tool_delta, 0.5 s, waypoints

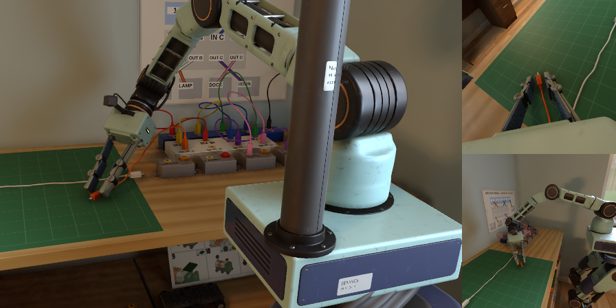R -260 474 1085, -32 68 -66, -90 0 44, 27. Base. Camera 501, 2 34 94, 100 -6 0

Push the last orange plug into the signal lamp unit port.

R500501501500500500485 B500500500
